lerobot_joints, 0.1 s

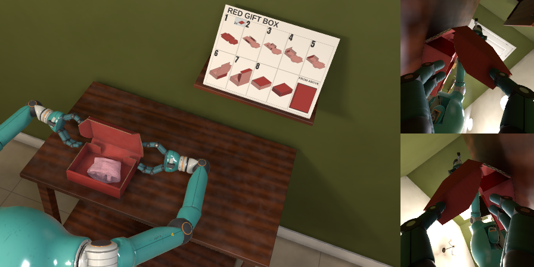R joints 80 51 -26 54 145 -91 119, 606 -157 95, -16 99 -2, -43 -9 -90, 81, tips 0 -50 145, 12 48 147, -12 48 147. L joints 78 49 -23 61 140 -86 122, 603 120 96, -15 -99 -4, 42 -10 90, 81, tips 0 50 145, 12 -49 146, -12 -48 146. Torso joints 298. Base. Camera -385 -546 1455, 66 12 -74, 32 -94 13
{"right_j1.pos": 79.8, "right_j2.pos": 51.4, "right_j3.pos": -26.4, "right_j4.pos": 54.3, "right_j5.pos": 145.3, "right_j6.pos": -90.7, "right_j7.pos": 119.0, "right_grip.pos": 64, "right_thumb_x.pos": 0.0, "right_thumb_y.pos": -49.6, "right_thumb_z.pos": 145.5, "right_index_x.pos": 11.5, "right_index_y.pos": 48.1, "right_index_z.pos": 146.5, "right_middle_x.pos": -11.5, "right_middle_y.pos": 48.2, "right_middle_z.pos": 146.7, "left_j1.pos": 78.3, "left_j2.pos": 48.7, "left_j3.pos": -23.3, "left_j4.pos": 60.7, "left_j5.pos": 140.1, "left_j6.pos": -85.5, "left_j7.pos": 122.4, "left_grip.pos": 64, "left_thumb_x.pos": 0.0, "left_thumb_y.pos": 49.9, "left_thumb_z.pos": 145.2, "left_index_x.pos": 11.5, "left_index_y.pos": -48.5, "left_index_z.pos": 146.4, "left_middle_x.pos": -11.5, "left_middle_y.pos": -48.2, "left_middle_z.pos": 146.1, "t1.pos": 298.0, "forward.pos": 0.0, "left.pos": 0.0, "turn_left.pos": 0.0}

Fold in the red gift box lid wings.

{"right_j1.pos": 79.5, "right_j2.pos": 51.7, "right_j3.pos": -26.4, "right_j4.pos": 55.6, "right_j5.pos": 144.8, "right_j6.pos": -89.9, "right_j7.pos": 118.6, "right_grip.pos": 64, "right_thumb_x.pos": 0.0, "right_thumb_y.pos": -49.8, "right_thumb_z.pos": 145.5, "right_index_x.pos": 11.5, "right_index_y.pos": 48.5, "right_index_z.pos": 146.5, "right_middle_x.pos": -11.5, "right_middle_y.pos": 48.6, "right_middle_z.pos": 146.7, "left_j1.pos": 77.9, "left_j2.pos": 48.7, "left_j3.pos": -23.1, "left_j4.pos": 61.8, "left_j5.pos": 139.6, "left_j6.pos": -84.9, "left_j7.pos": 121.7, "left_grip.pos": 65, "left_thumb_x.pos": 0.0, "left_thumb_y.pos": 49.7, "left_thumb_z.pos": 145.2, "left_index_x.pos": 11.5, "left_index_y.pos": -48.9, "left_index_z.pos": 146.4, "left_middle_x.pos": -11.5, "left_middle_y.pos": -48.6, "left_middle_z.pos": 146.1, "t1.pos": 298.0, "forward.pos": -0.2, "left.pos": 0.1, "turn_left.pos": 0.0}
